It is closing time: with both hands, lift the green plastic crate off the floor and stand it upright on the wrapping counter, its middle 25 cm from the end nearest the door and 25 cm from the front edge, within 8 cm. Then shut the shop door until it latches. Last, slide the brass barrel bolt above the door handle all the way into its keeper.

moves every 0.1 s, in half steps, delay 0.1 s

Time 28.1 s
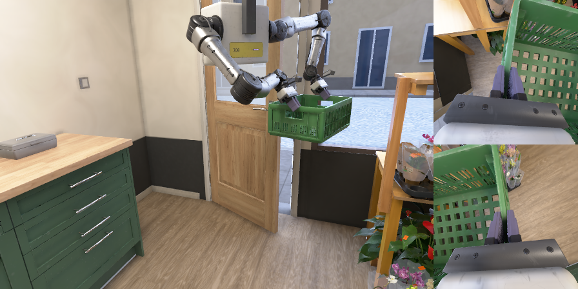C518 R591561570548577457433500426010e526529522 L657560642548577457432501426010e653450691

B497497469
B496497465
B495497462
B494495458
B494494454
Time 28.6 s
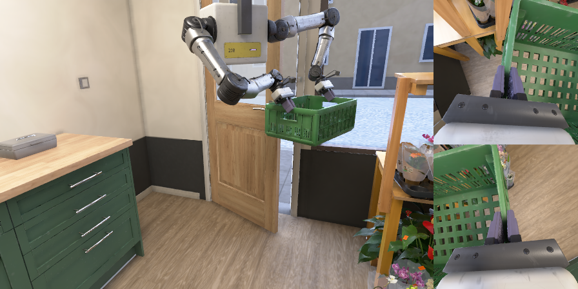C518 R582561563542577451424500435010e512529523 L657560626542577451423501436010e659450675

B493494450
B492492447
B491490444
B490489440
B490487437
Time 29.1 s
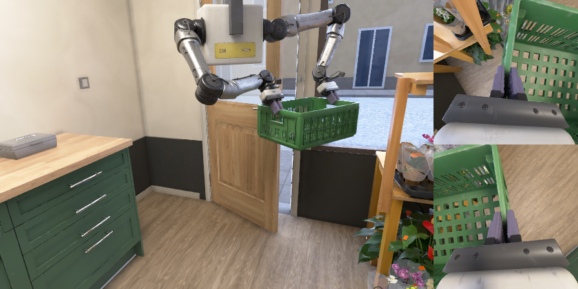C518 R564561553531577444412500452010e489529528 L650560600531577444412501453010e663450649

B490485435
B489483432
B489481430
B490478427
B490476425
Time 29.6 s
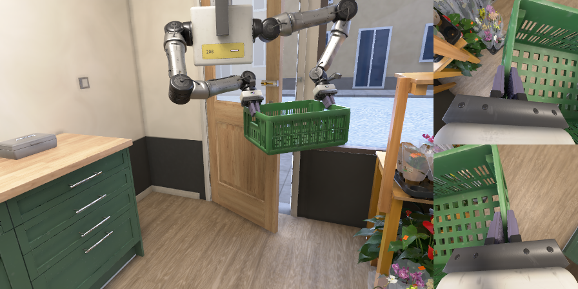C518 R536561547515577438403500477010e457529542 L630560570515577438403501477010e656450614

B490474423
B492471421
B493469420
B494467418
B497466417
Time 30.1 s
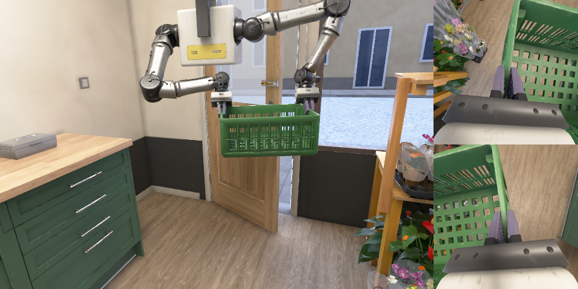C518 R496561547496577436400500507010e420529566 L593560540496577436400501507010e632450576

B499465416
B501463415
B503462414
B506462414
B509463414
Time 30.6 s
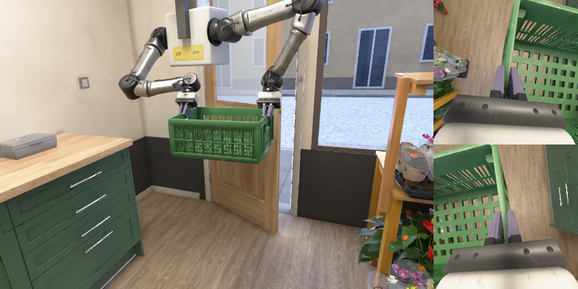C518 R450561557476577441408500539010e385529599 L540560519476577441408501539010e589450541

B511464414
B513465414
B515466415
R504496497 B517468415
B519470416
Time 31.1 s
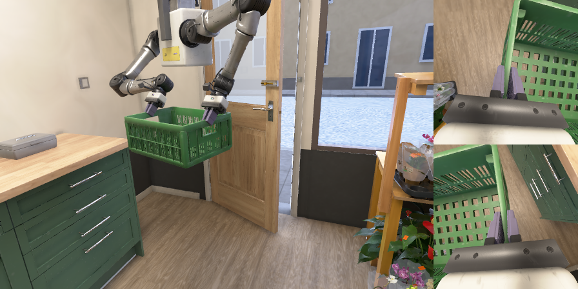C518 R406561575458577452425500566010e359529637 L479560510458577452425501567010e532450516

B520472417
B521474419
B521477420
B521480421
B521483423
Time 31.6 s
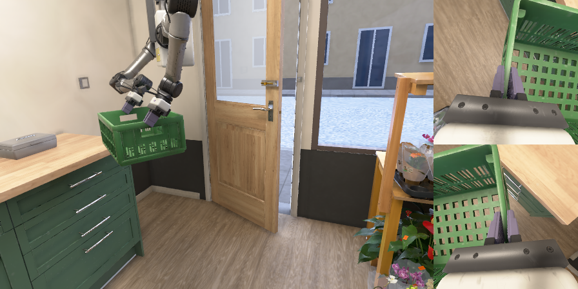C518 R369561600445577468450500586010e344529674 L418560515445577467450501587010e470450505

B521485426
B520487428
B519489430
B518491432
B517493435
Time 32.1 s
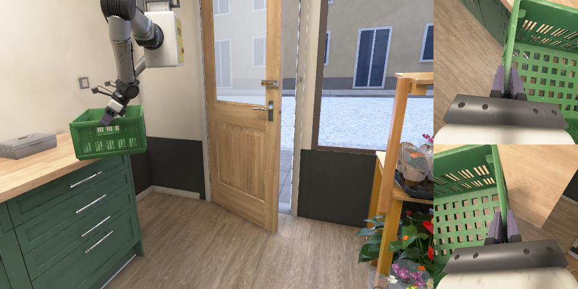C518 R345561625438577484476500597010e341529704 L368560530438577484476501597010e415450506

B515494438
B514495441
B512497445
B511498448
B510498451
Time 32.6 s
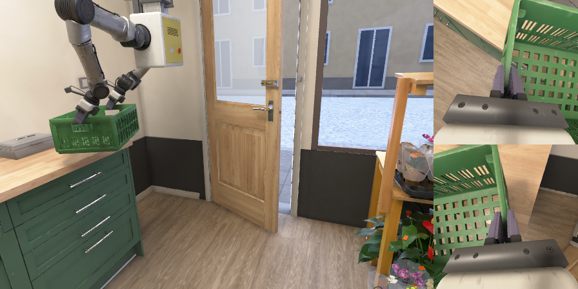C518 R332561646436577499498500600010e346529725 L333560548436577499499501600010e372450515

B508499455
B507500459
B506499462
B505499466
B504500470
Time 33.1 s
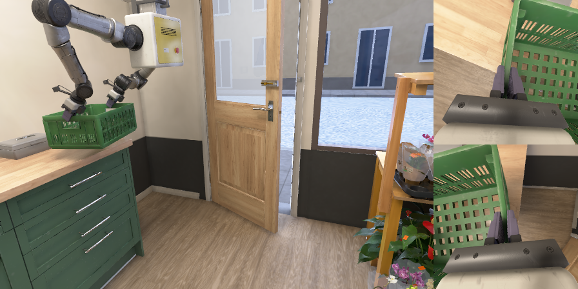C518 R327561661436577509515500599010e354529737 L312560565436577509515501599010e344450526

B503501474
B503501478
B502500483
B501499487
B501500491
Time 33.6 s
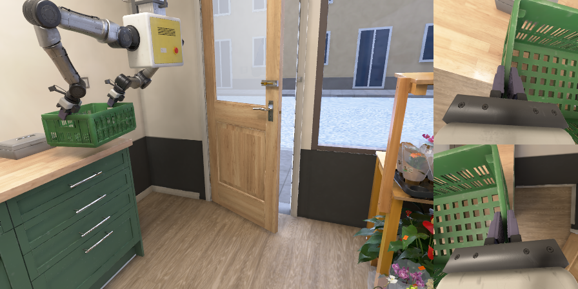C518 R325561669437577515523500597010e360529743 L303560574437577515523501597010e329450533

B501501495
hold
hold
hold
hold
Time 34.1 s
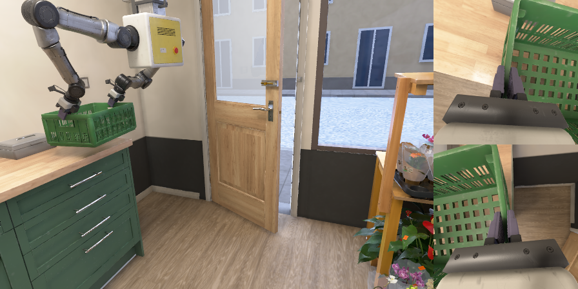C518 R325561670438577515524500597010e361529744 L302560575438577515525501597010e327450535

R484500496500502500500 L478496499500502500500
R467500493500504500500 L454496497500504500500
R449498488502508501500 L428498495502506501500
R441496486502508501500 L414500494502508501500
R435500485500510500500 L403502495500510500500
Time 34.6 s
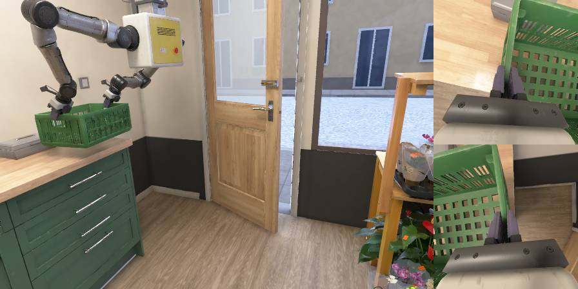C518 R317561668438577517528501596010e359528741 L290560574438577518528501596010e327449535

R433504484500510500500 L397508496500510500500
R444522485500510500500 L413526496501508503500
R460542490 L442544498501506503500
R482548495 L473550499
R495538497501502498500 L491540500
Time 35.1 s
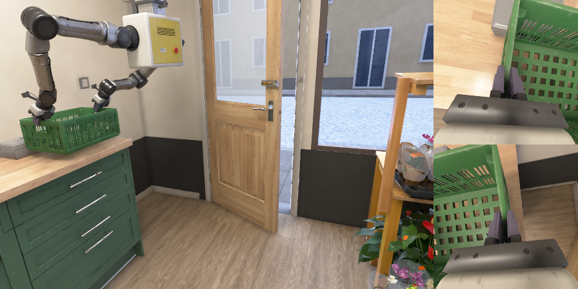C518 R303568665439576522535501594010e356527733 L269567573440577522535501594010e324458535

R499520497 L496522498
hold
hold
hold
R501500498 L498502499
R501504498 L498506499
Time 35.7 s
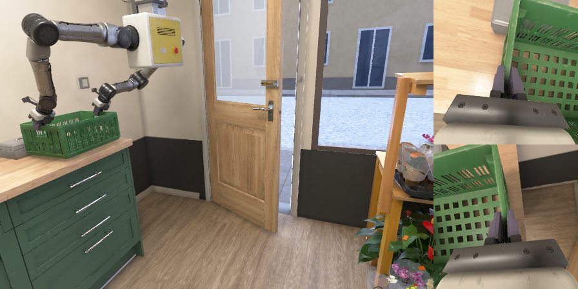C518 R303573665439576522535501594010e357528731 L268572573440577522535501593010e323464535

R501508498 L498508499
R500508500 L500510500500500500500
R500508500 L500510500
R498508499 L498508499
R499508497 L499508497
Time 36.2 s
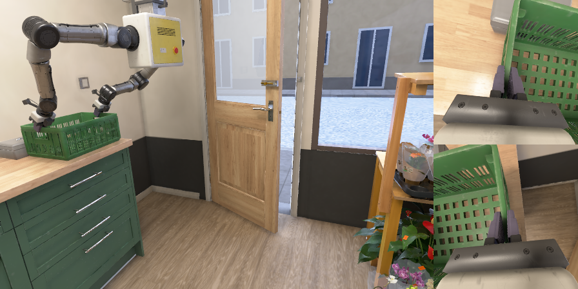C518 R303575665440576522535501594010e358529731 L268574573440577522536500593010e323467535

R501508498 L501508498
R500498500 L500494500
hold
L500494500
hold
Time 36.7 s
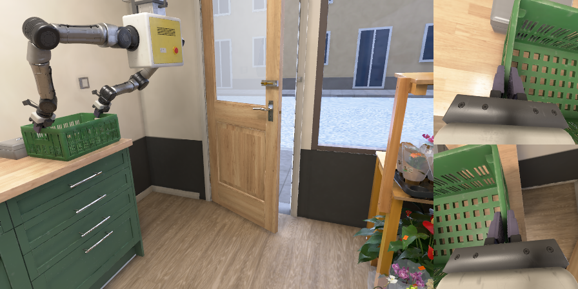C518 R303576664439576523535500593010e358529730 L268575573440577523536501593010e323468535

hold
hold
R498500499500500500526 L498500499500500500526
hold
R500500500
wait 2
